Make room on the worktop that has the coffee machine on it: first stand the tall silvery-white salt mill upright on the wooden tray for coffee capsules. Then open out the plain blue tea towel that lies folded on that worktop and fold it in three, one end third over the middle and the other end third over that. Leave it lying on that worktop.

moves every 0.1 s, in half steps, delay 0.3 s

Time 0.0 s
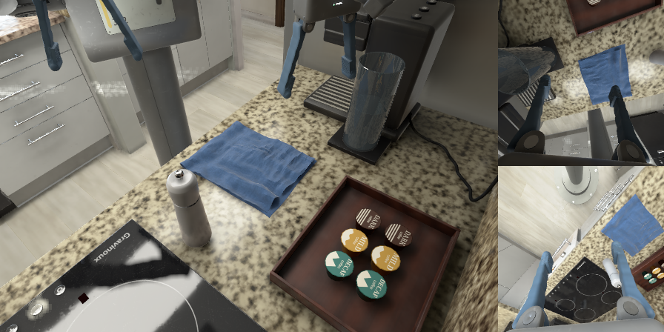C546 R430565380500600500598500517124e350520364 L527580380500600500409500459124e553525459

hold
Le497486503
Le490464507
Le481444509
Le474432511
Le470428509
Le464428509
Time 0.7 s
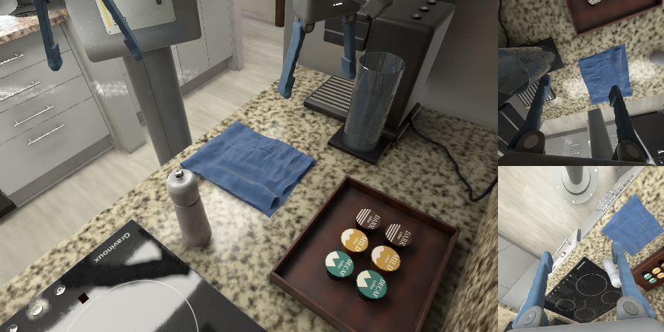C546 R430565380500600500598500517124e350520364 L527580380500600500409500459124e551520459

Le459428506
Le456428503
Le450430500
Le445430497
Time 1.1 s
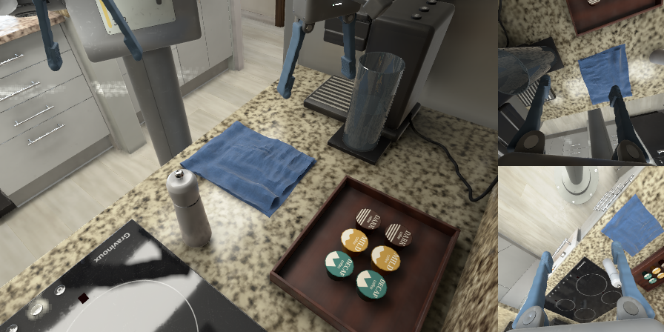C546 R430565380500600500598500517124e350520364 L527580380500600500409500459124e546508461

Le448440497
hold
hold
hold
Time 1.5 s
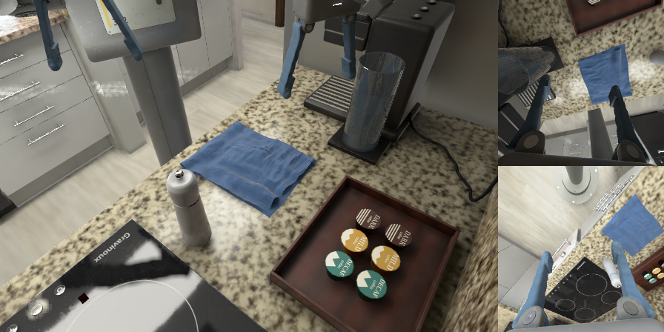C546 R430565380500600500598500517124e350520364 L527580380500600500409500459124e540500461

hold
R513508482490492496497 L480506494502520490484e498508486
R528518463482484490491 L462510486503542480463e499520470
R545530435468474484500 L444518479505566470500e503534456
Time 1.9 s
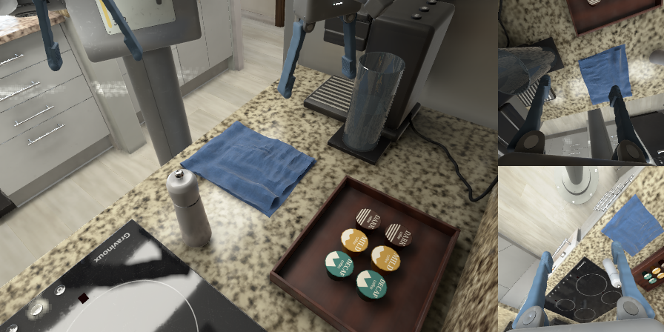C546 R430565380500600500598500517124e350520364 L527580380500600500409500459124e535495461

R560538415461468479490 L440520477507578466460e507548449
R570542403454462475500 L445522477505584465500e510556449
R576544397450458473494 L454522478504586463465e505546456
R576546397448456472500 L461522479504588463500e497532465
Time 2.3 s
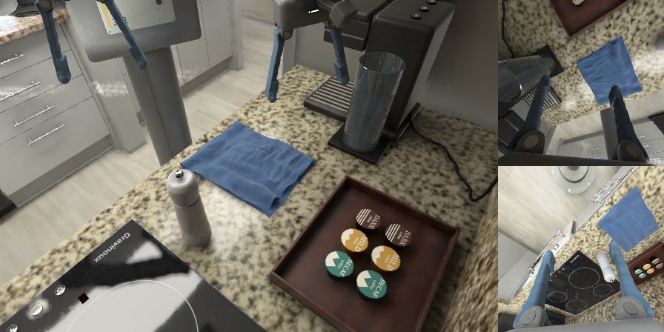C546 R436569372508599487596496529109e350522364 L520582377514599501402514488108e535500455

R576544397448458472495 L464522482505588462496e492522469
R575544399448458472500 L465522484505588462500
R573540403451460472497 L465526484505588462495
R561534419458466476500 L465528484505588462500
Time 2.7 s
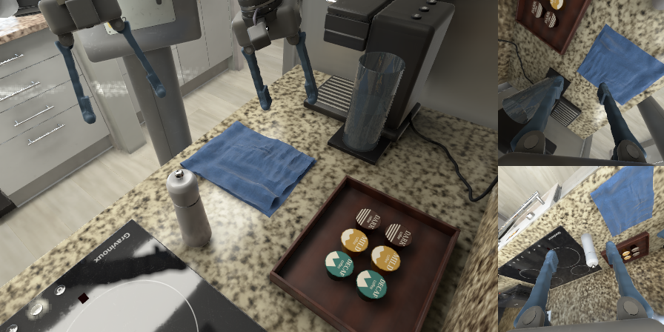C546 R447575357525591467587494550099e350527362 L514586374531595493410531531069e536505449

R545526440466474482500 L462532481505588462496
R526516464479484490500 L462532481505588462500
R513506482 L461532482505588462496
L462532483505586462500
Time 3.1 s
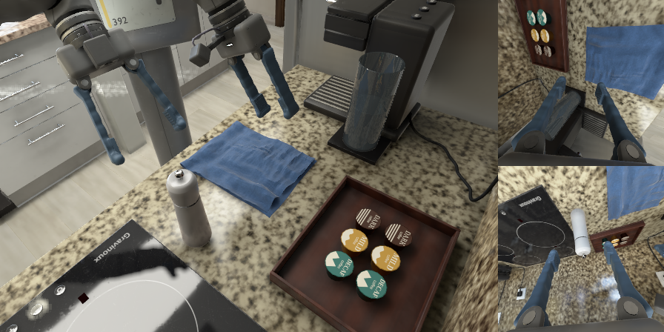C546 R459582341547574452572499569095e346540360 L507591371544586475451547573060e535510444

L465530484505586462496
L466530485505586462500
L466528485505588462495
L465528486505588462500
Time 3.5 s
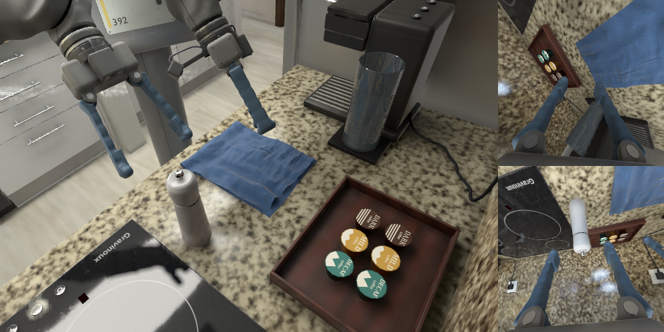C546 R460583338550571451570500572095e345542360 L502595368545578457496550587052e536515442

L465528486505586462500
L466526488504578466500
L473522489504566472500
L482516492502544482500
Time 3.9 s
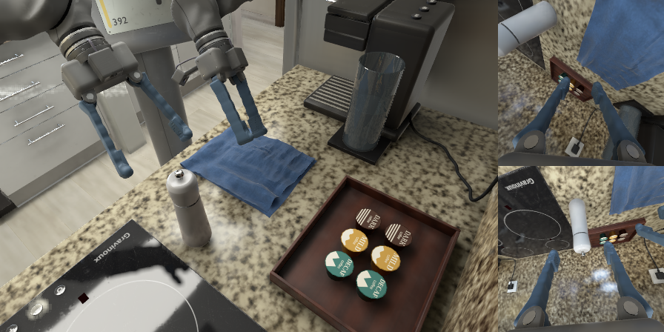C546 R460583338550571451570500572095e345542360 L496600366535571439548542577047e541524442

L492508497502524490497
hold
hold
hold
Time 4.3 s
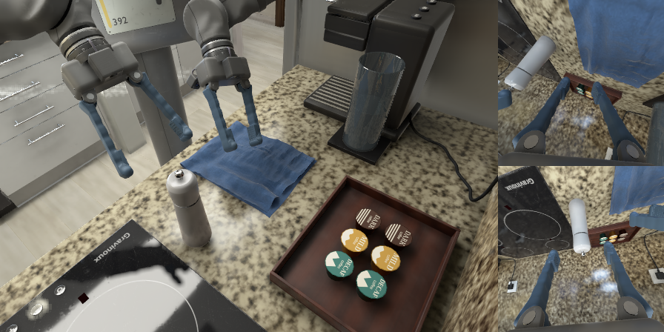C546 R460583338550571451570500572095e345542360 L492603364523568430577531555047e546531446

hold
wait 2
R509512492500500500497
R517524483500500500492
R528540474
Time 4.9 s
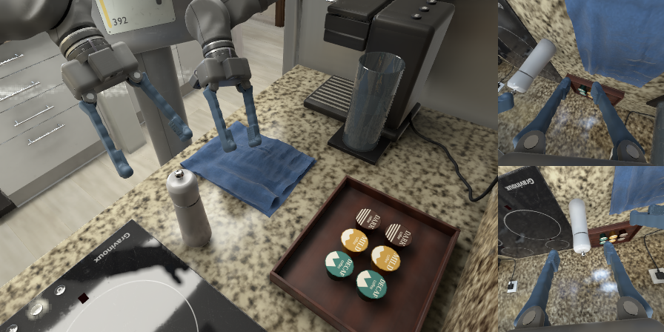C546 R460583338550571451570500572095e345542360 L492603364522568430579530554044e547531446

R533546468500500500487
R536550466
R538550464
R533544468
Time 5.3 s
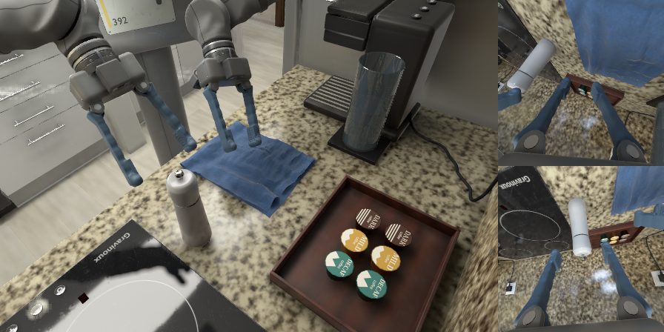C546 R464588335550571451570500572082e348545359 L492603364522568430579530554044e547531446

R526536475
R516522485499500499500
R507512493499500499497
hold
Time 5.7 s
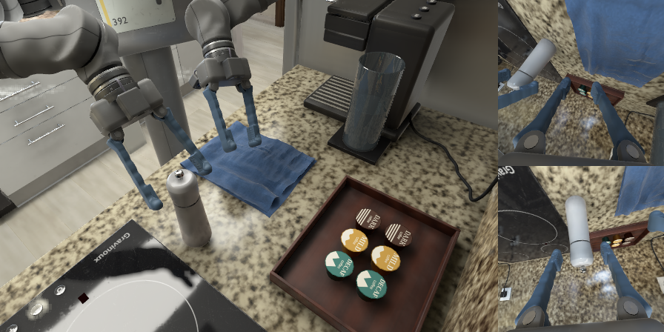C546 R470596330550571451570500572082e353550358 L492603364522568430579530554044e547531446

R500500500500500500460
R500500500500500500460
R500498500500500500460
R500498500500500500460
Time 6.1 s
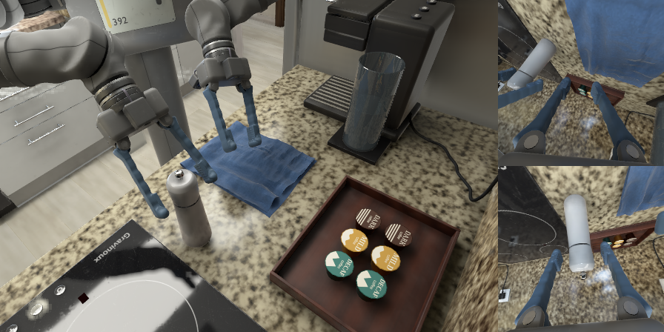C546 R471597329551571451570500572082e354551358 L492603364522568430579530554044e547531446

R500500500500500500460
R500500500500500500490
R500500500500500500490
R500500500500500500490
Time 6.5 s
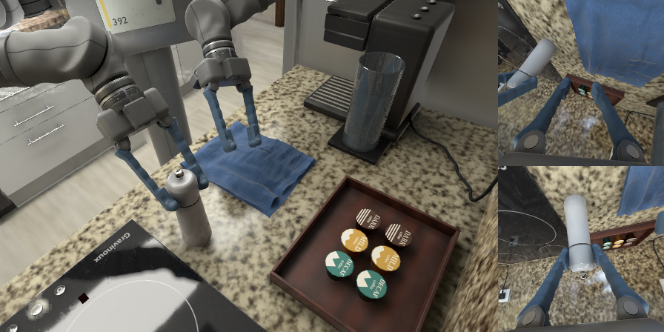C546 R471597329551571451570500572043e354551358 L492603364522568430579530554044e547531446

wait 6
R506476497
R511452495500498500500
R527416488
R541398483e541452500
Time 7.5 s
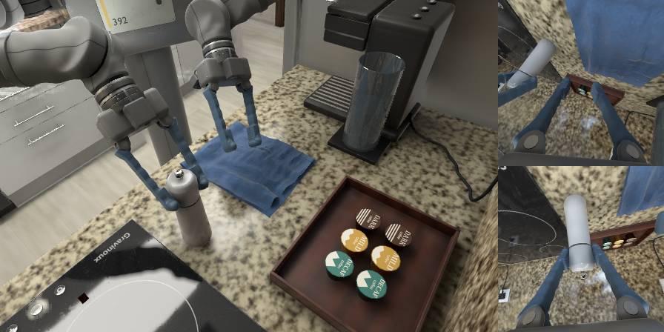C546 R471597329551571451570500572042e354551358 L492603364522568430579530554044e547531446

R572404468499498499500
R597428457
R617460449499498499500
R627480445499498499500
